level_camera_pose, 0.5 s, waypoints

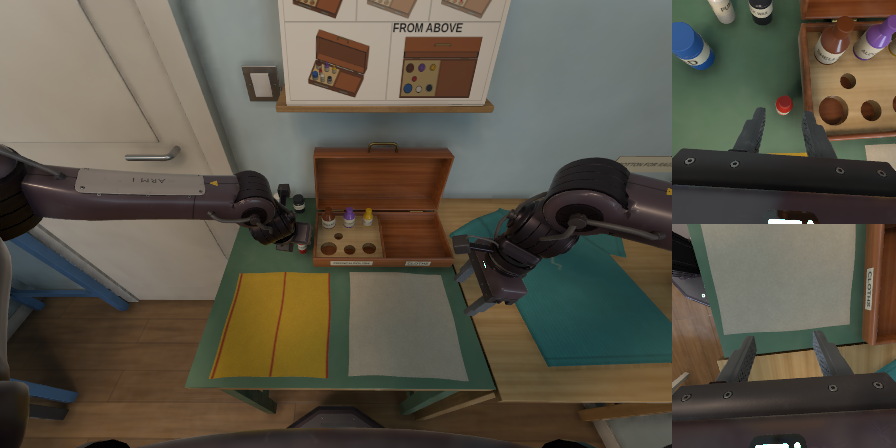R 270 485 240, -14 99 1, 5 0 100, 64. L -107 532 427, 8 85 52, 99 0 -15, 41. Base. Head 0 48. Camera 1433, 0 75 67, 100 0 0
R567621310486599501505500600064 L473633357508585552599500485041 B500500500 E500500

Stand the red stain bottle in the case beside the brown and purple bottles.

L474641362
